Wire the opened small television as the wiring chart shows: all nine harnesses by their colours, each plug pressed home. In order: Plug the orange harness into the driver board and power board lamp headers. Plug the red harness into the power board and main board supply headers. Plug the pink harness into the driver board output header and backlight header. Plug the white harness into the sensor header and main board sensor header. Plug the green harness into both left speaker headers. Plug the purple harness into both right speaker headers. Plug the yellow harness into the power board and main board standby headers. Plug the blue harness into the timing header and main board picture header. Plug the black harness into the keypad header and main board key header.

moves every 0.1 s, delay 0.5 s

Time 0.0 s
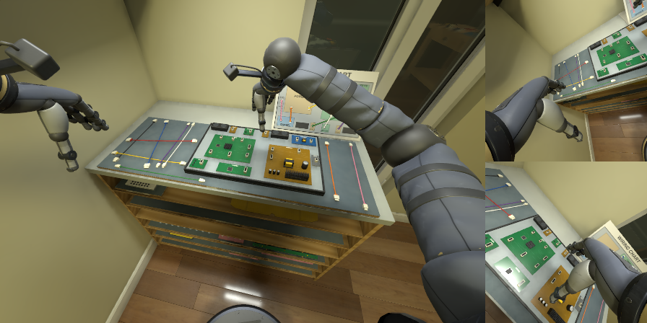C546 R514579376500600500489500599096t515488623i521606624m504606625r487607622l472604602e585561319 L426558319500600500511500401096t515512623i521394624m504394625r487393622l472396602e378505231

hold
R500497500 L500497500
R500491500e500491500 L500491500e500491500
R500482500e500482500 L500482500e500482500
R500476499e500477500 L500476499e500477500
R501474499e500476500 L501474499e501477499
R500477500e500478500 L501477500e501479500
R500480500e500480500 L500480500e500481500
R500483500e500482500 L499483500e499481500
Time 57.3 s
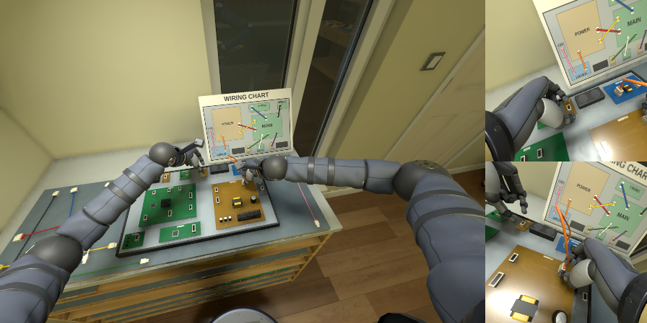C546 R504641363470595498487498599003t514535624i516560625m507545563r490543556l478542551e595579310 L461633374536593507519500402015t515474625i515431625m506457574r490460566l478461560e403604281

hold
hold
R499504500t502519493i503482493 L494501499500500501500t500502500i500498500e494496499
R500501500t499500500i500499500 L487500496499500503500
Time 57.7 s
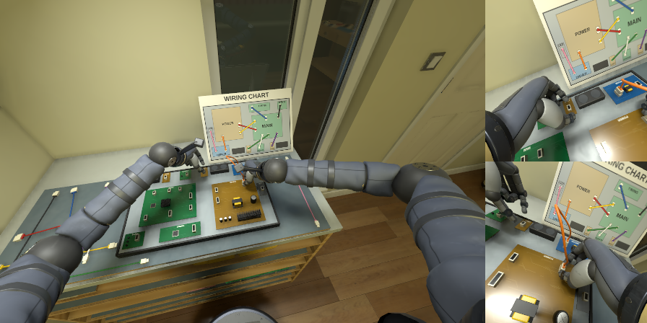C546 R503642363469595500487496599002t514535624i516560625m507545563r490543556l478542551e595579310 L461633374536593507519500402015t515474625i515431625m506457574r490460566l478461560e403604281

R500500500499500499500t500498500i500501500 L476499492498499506500i500499500
Rt500498500i500502500 L467498487497499508500
R500500500t500497500i500503500 L459497483497499510500
R501498500t501493500i500506500m500500502r500499502l500499501 L453497481497499511500
R504492501i500506500m500497504r500499504l500500503 L450497481496498512500
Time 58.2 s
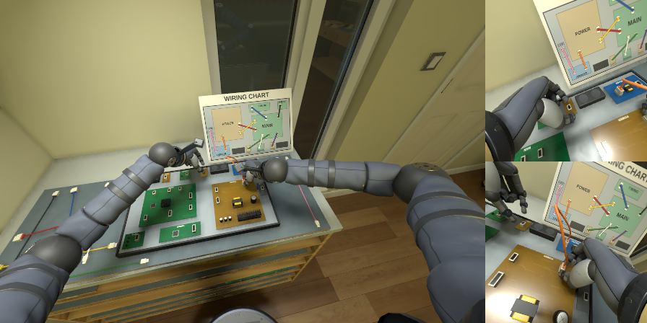C546 R504641362469595500487496599004t514534624i516561625m507545563r490543556l478542551e596579310 L459633373534594507519500402017t515476625i515430625m506457574r490460566l478461560e401602280

R508486501i500503500m500500506r500499503l500499503 L450498480496498513500
R510481499500499501500m500500506r500499506l501498506 L451499480496499513500e476483481
R508477497500499502500m500500506r500499505 L451500479496499512500e477483480
R503474495499500503500m500500502r500499505l500500503 L451502479496498511500e479485479
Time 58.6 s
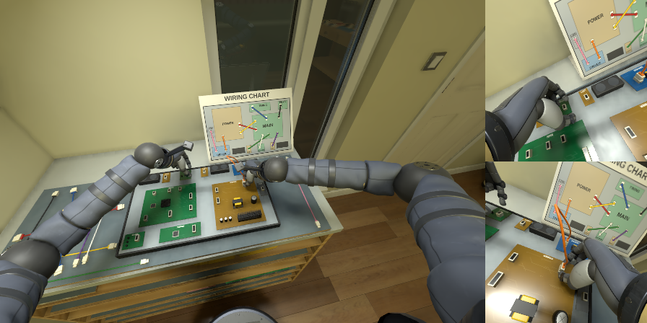C546 R504642362470595499487497599009t514531624i516564625m507545563r490543556l478542551e596578310 L444632367522597504521499402018t515476625i515430625m506457574r490460566l478461560e391598274

R498475493499499503500t500497500i500504500m500500502r500500502l500500502 L451505479496498511500
R494476492499499503500m500500502r500500501 L451506479496499512500
R493475491498499504500e502488501 L451506478497499512500
R493475490498499504500e502488501 L452507478497498511500
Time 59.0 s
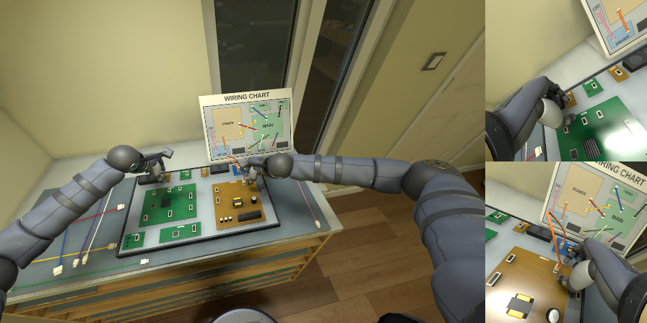C546 R507635362469595499486497599016t515525624i516568625m507544570r490541562l478540557e600574308 L421632358504600499523498403018t515476625i515430625m506457574r490460566l478461560e381592265

R492476490499499504500e504490500 L452507478496498511500
R491478489499499505500 L452507478496499511500
R489481489498498506500 L452507478497499511500
R485490487498498506500 L451507478497498511500
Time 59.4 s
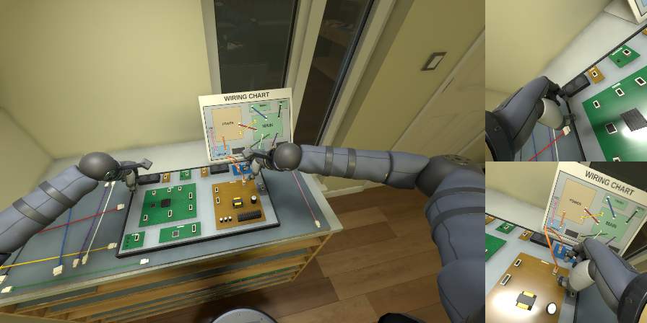C546 R506624359465594497486497599020t515523624i516572625m507543573r490540566l478539559e603569308 L399634349487599494526497403018t515476625i515430625m506457574r490460566l478461560e373586255

R482501485499499506500 L451507478497498512500
R479512484499499506500 L451508478496498512500
R478521485498499506500 L452508478496498513500
R478526486498499505500 L452508479496498514500
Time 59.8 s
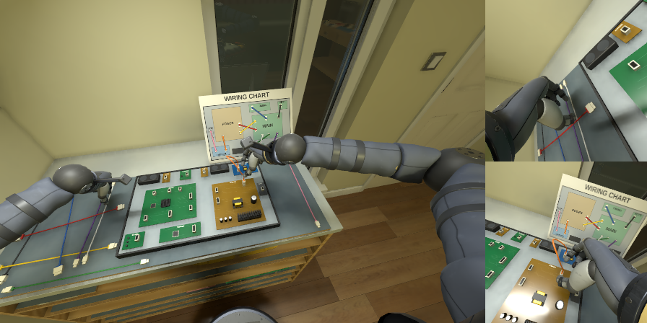C546 R501613354457590494484499599020t515522624i516572625m507543574r490540566l478539559e604566308 L375637338469594488529497404018t515476625i515430625m506457574r490460566l478461560e368580245

R479527486499499504500e487522501 L452509479496498515500
R480526486499499504500e487521500 L452509479496498515500
R481524486499499504500e488523498 L452509478495498515500
R484521488499500504500e490519498 L457508481496499514500
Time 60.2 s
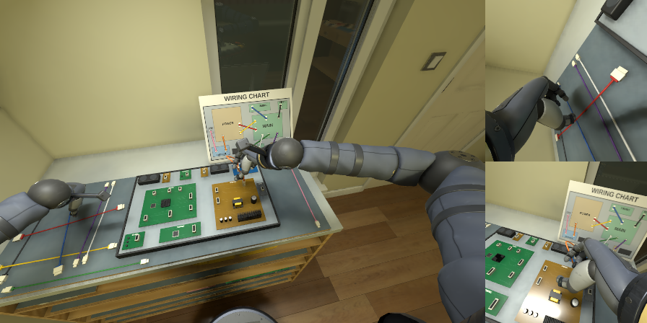C546 R493615348451587492482499598020t515522624i516572625m507543574r490540566l478539559e600573309 L355640329455588482532497405018t515476625i515430625m506457574r490460566l478461560e365575238

R488515492500500503500e492514498 L463507484497499512500
R493508495 L474505489498499509500
R498504498 L485503493498499505500
L494501497
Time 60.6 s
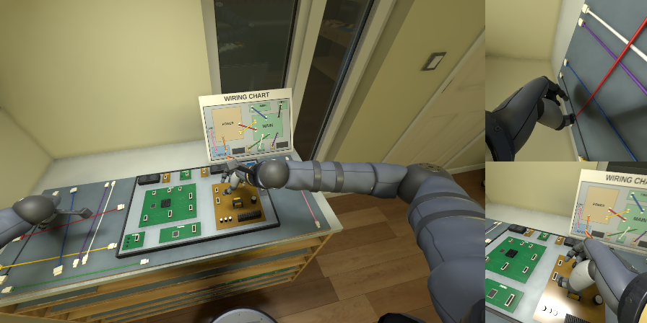C546 R484627342445583489481500598020t515522624i516572625m507543574r490540566l478539559e594583309 L334643320438574475535499406018t515476625i515430625m506457574r490460566l478461560e365573235

L499499499500500501500
hold
hold
L500500500
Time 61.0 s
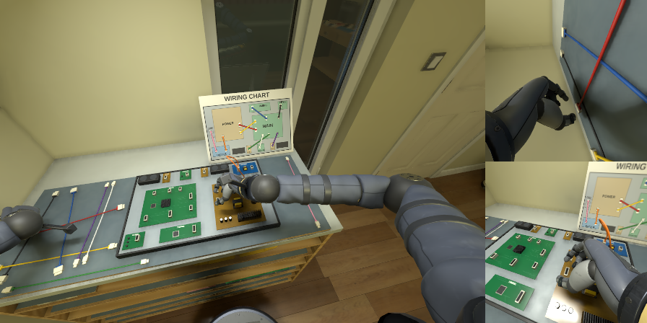C546 R480633338443581489481500598020t515522624i516572625m507543574r490540566l478539559e592587308 L319646313427562471537500407018t515476625i515430625m506457574r490460566l478461560e365574235

hold
L500501500
L500507500500499500500
L500513499500498500500
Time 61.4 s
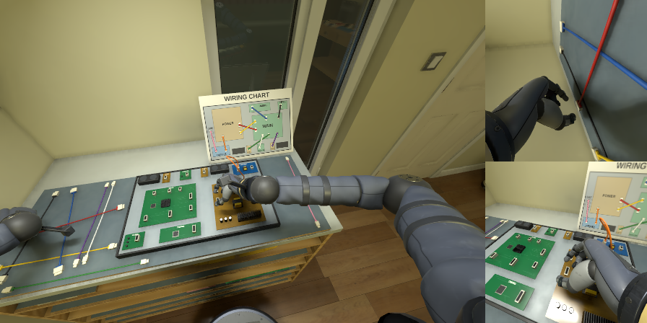C546 R480633338443581489481500598020t515522624i516572625m507543574r490540566l478539559e592587308 L318645313427562471537500407018t515476625i515430625m506457574r490460566l478461560e365574234

L500514499
L501512499t500494500i500505500
L501508499
L500504500t500494500i500506500
Lt501494500i501507500
Lt501494499i501508499
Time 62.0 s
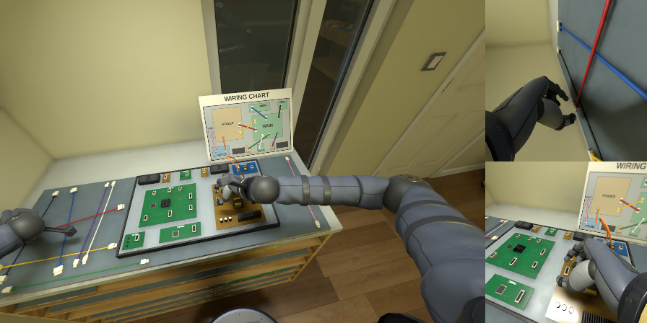C546 R480633338443581489481500598020t515522624i516572625m507543574r490540566l478539559e592587308 L318649313427562469539500408018t515476625i515430625m506457574r490460566l478461560e366577236

Lt501493499i501509499
L500504498t501496500i501510499
Lt502494498i502511497r500500499
Lt502487495i503518494m500500497r500500497l501500497
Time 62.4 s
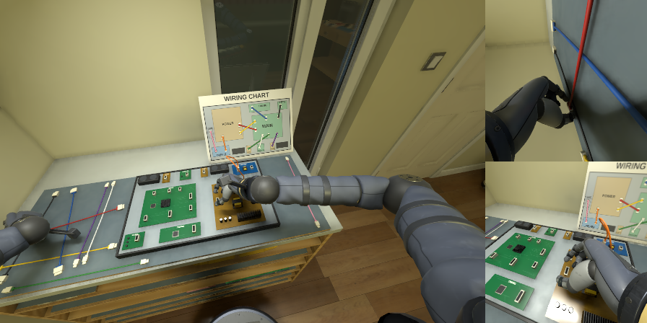C546 R479633338443581489481499598020t515522624i516572625m507543574r490540566l478539559e592587309 L318651313427561470539500408012t514471625i514432626m506457574r490460566l478461560e366579237

L500502498499499498500t503481493i504523491
L502499499499499497500t502482494m500500497r500500497
L504493501500500496500i504522492m500500497r500500497l501500498
L505485503500500495500m500500497r500500497l501500498
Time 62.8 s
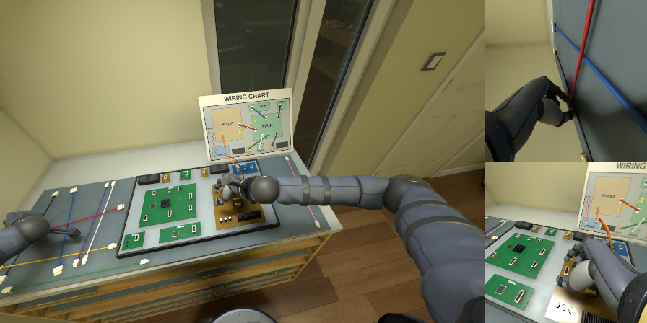C546 R479633338443581489481500598020t515522624i516572625m507543574r490540566l478539559e592587308 L318651313427561470539501408007t514468625i515434627m506457574r490460566l478461560e366579236

L506477504500500493500t501487496i502515495m500500497r500500497l500500498
L509473506500500490500t501492498i501510497m500500497r500500497l500500498
L511467507500500488500m500500497l500500498
L513463508501500487500m500500497r500499498l500499498
